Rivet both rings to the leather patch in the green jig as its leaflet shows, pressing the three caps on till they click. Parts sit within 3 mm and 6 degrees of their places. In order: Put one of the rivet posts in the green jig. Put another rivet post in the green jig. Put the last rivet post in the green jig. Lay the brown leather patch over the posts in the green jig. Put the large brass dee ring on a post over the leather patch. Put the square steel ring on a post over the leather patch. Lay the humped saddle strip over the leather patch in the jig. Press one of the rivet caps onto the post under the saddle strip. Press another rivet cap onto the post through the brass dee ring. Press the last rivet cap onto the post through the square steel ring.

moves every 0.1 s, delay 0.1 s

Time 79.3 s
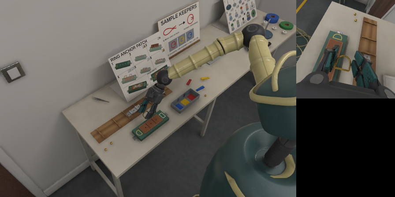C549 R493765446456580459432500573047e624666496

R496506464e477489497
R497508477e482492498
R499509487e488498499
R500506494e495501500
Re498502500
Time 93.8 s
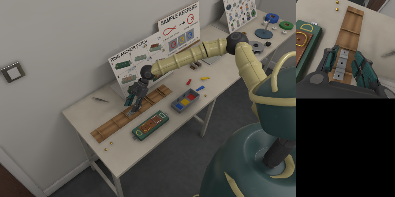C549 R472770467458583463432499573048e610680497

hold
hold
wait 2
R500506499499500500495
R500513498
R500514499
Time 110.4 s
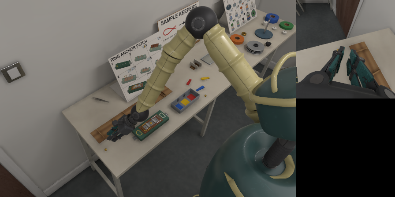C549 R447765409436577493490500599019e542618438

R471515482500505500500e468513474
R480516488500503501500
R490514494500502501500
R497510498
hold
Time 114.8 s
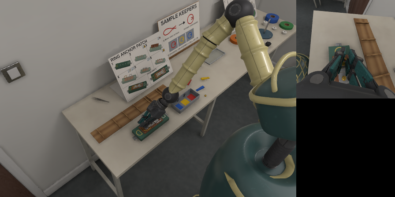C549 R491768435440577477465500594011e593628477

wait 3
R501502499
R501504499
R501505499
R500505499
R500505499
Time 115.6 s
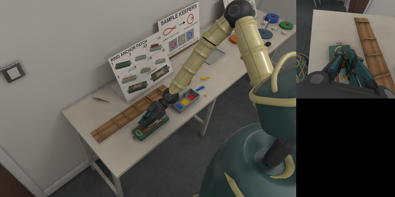C549 R491769435440577477465500594011e592629478

R500505500
R500506500
R500508500
R500508500
hold
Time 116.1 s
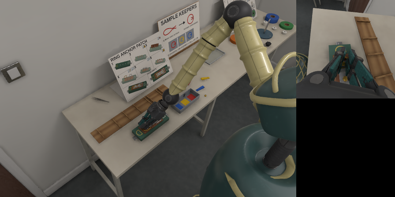C549 R491770435439576478465499594012e592630479

hold
R500504500
R500501500
R500500500
hold
hold
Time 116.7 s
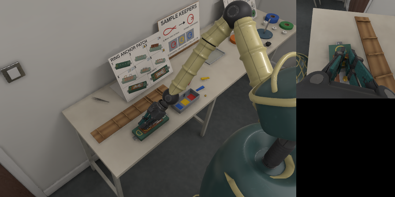C549 R491770435440577477465500594012e592630478

R499500499500500500510
R499500499500500500507
hold
R500500500
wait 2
R501496501
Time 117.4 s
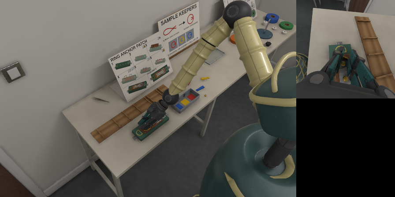C549 R491771435440577477465500594019e592630478

R503488503500501500500
R509483509500505500500
R516482516500511499500e518477490
R521484522500516499500e519475488
R524488525500517500500e518477489
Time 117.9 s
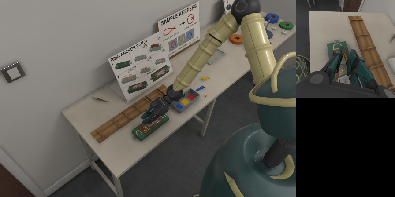C549 R498763442437577487479500598019e600621475

R526492528500518500500e516480490
R528496528500518499500e514484491
R529499528501518499500e513487492
R529500528501518499500
R529500528500518499500
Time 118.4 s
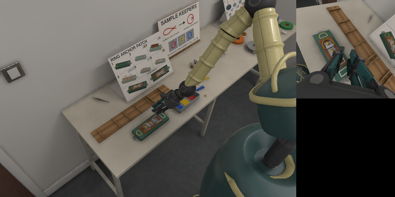C549 R513760458437577508513500599019e610613471

R530500526500518499500
R530500526500518499500
R531501526500518499500
R532501525500518499500
R533501524500518498500e508493494
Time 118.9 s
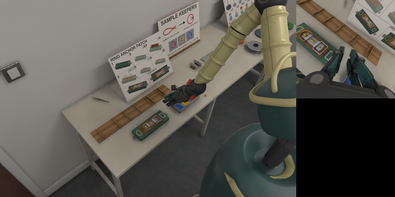C549 R530760472443578528545501589019e617609468

R533500523500518498500
R534500522500518499500
R534500521501518499500
R535501521500519499500
R535500521500519499500
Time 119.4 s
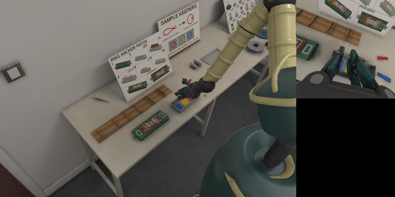C549 R549760485457579544573501569019e624606466

R535500519500518499500e507495496
R536501518500518499500e508496497
R537501518500518499500e506497497
R537503517500518499500e504498497
R537505516500518499500e503501500
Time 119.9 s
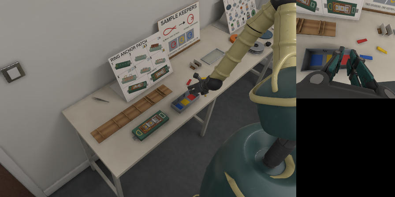C549 R569761495474579555591501541019e629604464

R536509516500519499500e502504503
R535513515500518499500e501508507
R531516513500517499500e499512511
R525518510500515499500
R517518506500511499500
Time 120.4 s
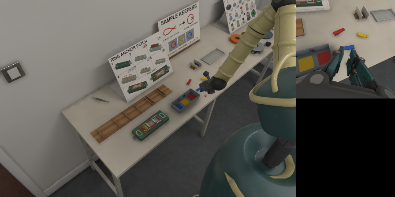C549 R586768503494580560599500510019e631609469

R509515503500506499500
R503510501
R501504500500501500500
hold
hold
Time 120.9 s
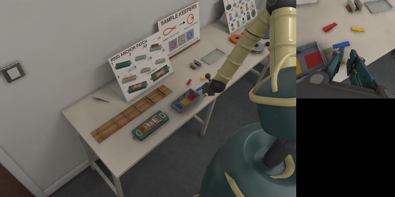C549 R589773504498580560600500504019e630614472

hold
hold
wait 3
R500504500
R501509500
R501510500
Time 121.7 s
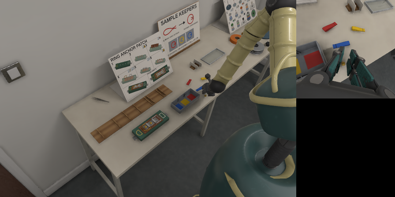C549 R589775504498580560600500504019e630615474

R501508500
R500504500
hold
hold
R500500500500500500481
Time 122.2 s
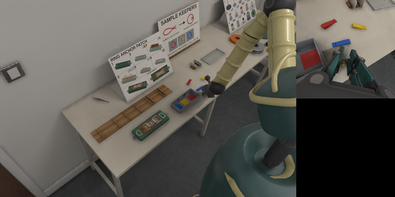C549 R589777504498580560600500504019e630618475

hold
hold
hold
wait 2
R498491499500499500500
R494483498500497500500
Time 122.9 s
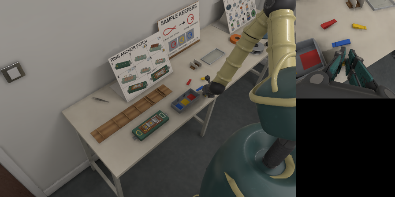C549 R589777505497580560600500504012e630616474

R487479495500492500500
R481478493500487500500e505482485
R475480492500484500500e506484486
R472483491500482500500
R470486489500482500500
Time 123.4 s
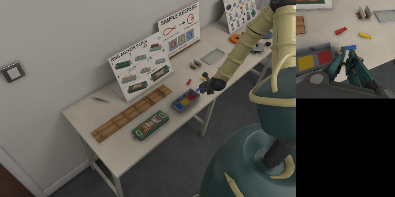C549 R580766501485580558597500526012e631607466

R469488488500482501500
R468491488500482501500
R468493487500482500500
R468494486500482500500
R468496485500482500500
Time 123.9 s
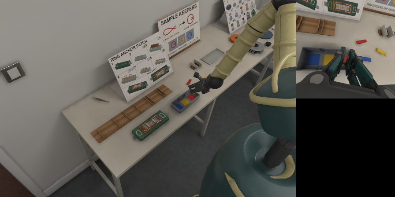C549 R562761494466580550582499557012e628604464

R469497485499482501500e502505505
R469499484499482501500e503507507
R470500483500482501500e500507506
R470500482500482501500e499508506
R470499481500482500500e498508507
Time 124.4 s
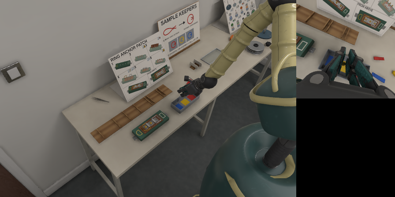C549 R546760485451580536558499581012e626606466

R471500480500482500500e497508507
R472500480499483501500
R472500479499483501500
R473500478500482500500
R474500477500482500500
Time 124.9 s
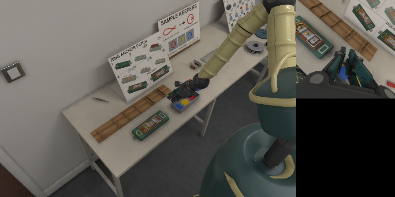C549 R530760474443580517529500596012e621609469

R474499477499482501500
R475500476499482501500
R476501476500482501500
R476502476500482500500
R476504476499483500500
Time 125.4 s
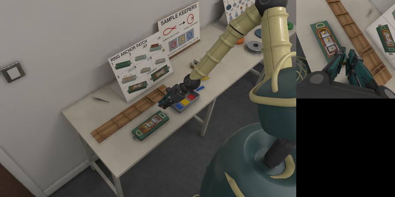C549 R516760460440580497494499600012e616614473

R478508477499483500500
R482511480500485501500
R486512485500487501500
R491512490499492500500
R495511495499497500500
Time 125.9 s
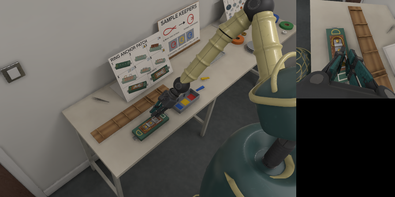C549 R506765449444580480467500594012e610624479

R498507498500499501500
hold
hold
hold
hold
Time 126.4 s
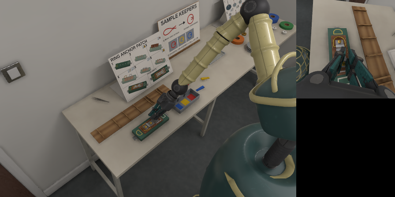C549 R506768449443580479465500594012e609626480

hold
hold
R500502499
R501505499
R501505499
R500505500
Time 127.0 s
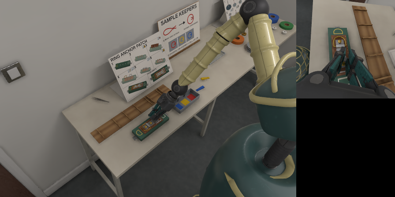C549 R506769448443580479465500594012e609628481

R500505500
R500505499
R500506499
R500508499
R500509500
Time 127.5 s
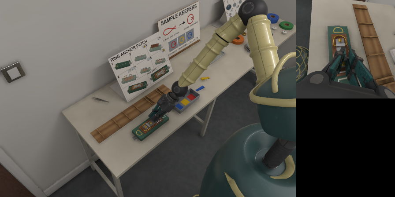C549 R506770448443580479465499594012e608629481

R500508500
hold
hold
R500504500
R500501500
hold
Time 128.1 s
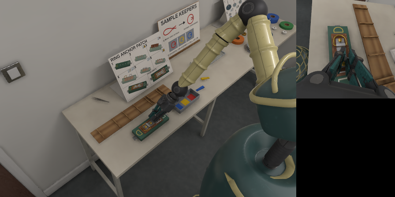C549 R506771448443580479465500594012e608629481

hold
R500500499500500499510
R500500499500500499505
R499500500
hold
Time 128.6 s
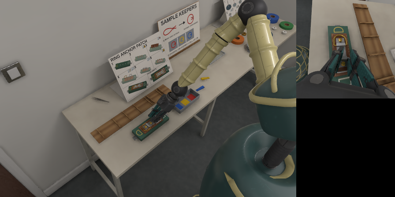C549 R506771448444580479465500594017e608628481

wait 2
R500500499
hold
R500497500
R500491500
R501482499
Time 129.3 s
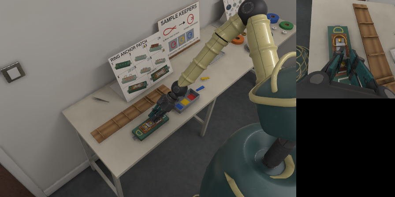C549 R506769448444580479465500594017e608627480

R503473498
R507471498
R513475497
R514482497
R510488498
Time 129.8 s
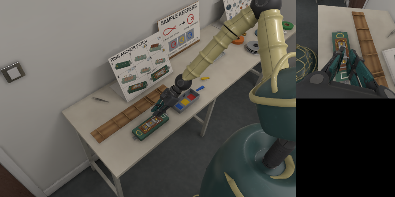C549 R511756447444580479465500594017e618616474

R505494498
R502498499
hold
hold
hold
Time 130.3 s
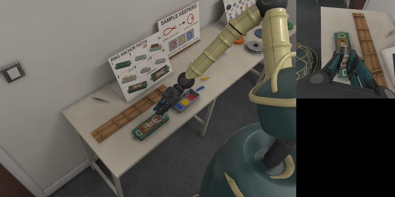C549 R513754447444580479465500594017e620615473

R499500500500500500528
hold
hold
hold
hold
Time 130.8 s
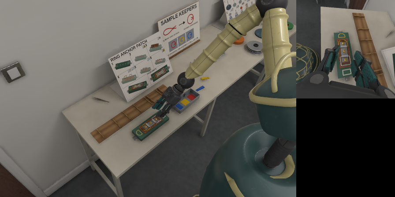C549 R512754447444580479465500594045e620615473

hold
hold
hold
hold
hold
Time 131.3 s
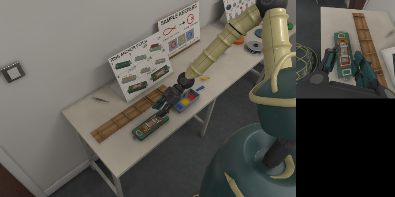C549 R512754447444580479465500594045e620615473

hold
hold
hold
hold
hold
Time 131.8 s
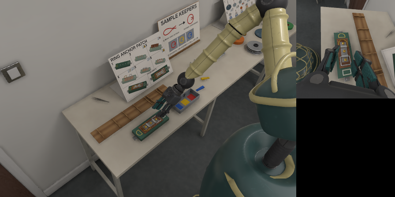C549 R512754447444580479465500594045e620615473

done
